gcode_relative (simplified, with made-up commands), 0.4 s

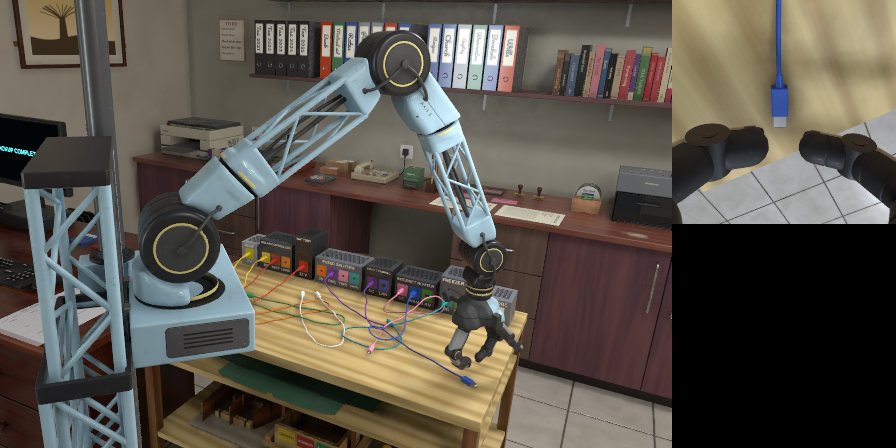R 713 -14 861, 5 1 -100, 97 23 5, 19, tips 0 -23 158, 30 124 157, 0 20 160, -30 125 157. Base. Camera -9 -986 1565, 33 89 -31, 94 -34 4

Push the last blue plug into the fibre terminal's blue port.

G91 G1 X-5.8 Y19.3 Z-29.6 A0.1 B0.0 C-1.5 S13.2
M100 (thumb) 0.0 1.8 -0.4
M100 (middle) 0.0 -4.2 -1.0
M100 (ring) 0.0 -0.8 1.7
